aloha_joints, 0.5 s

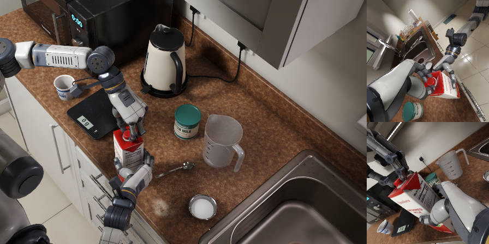R joints 1 19 -29 116 15 -28 82, 451 31 130, 30 92 -27, 95 -30 3, 61, tips 13 9 124, 22 85 125, 5 86 126, -12 86 122, -27 88 110. L joints 98 39 -88 90 119 -64 -39, 455 39 239, 2 -4 -100, -8 100 -4, 18, tips 18 -30 124, 24 -66 125, 5 -61 124, -10 -40 59, -21 -40 53. Torso joints 676. Camera 4 -556 1248, 46 41 -79, 74 -67 8
[1.702, 0.683, -1.533, 1.562, 2.073, -1.123, -0.673, 0.19, 0.018, -0.030, 0.124, 0.024, -0.066, 0.125, 0.005, -0.061, 0.124, -0.010, -0.040, 0.059, -0.021, -0.040, 0.053, 0.018, 0.328, -0.511, 2.028, 0.258, -0.493, 1.434, 0.63, 0.013, 0.009, 0.124, 0.022, 0.085, 0.125, 0.005, 0.086, 0.126, -0.012, 0.086, 0.122, -0.027, 0.088, 0.110, 0.676]

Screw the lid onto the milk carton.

[1.698, 0.677, -1.524, 1.549, 2.086, -1.142, -0.703, 0.03, 0.016, -0.056, 0.114, 0.022, -0.049, 0.119, 0.005, -0.050, 0.119, -0.011, -0.042, 0.057, -0.022, -0.042, 0.051, 0.022, 0.328, -0.513, 2.023, 0.263, -0.497, 1.436, 0.48, 0.015, 0.035, 0.121, 0.021, 0.071, 0.124, 0.005, 0.077, 0.125, -0.013, 0.084, 0.122, -0.028, 0.089, 0.109, 0.676]
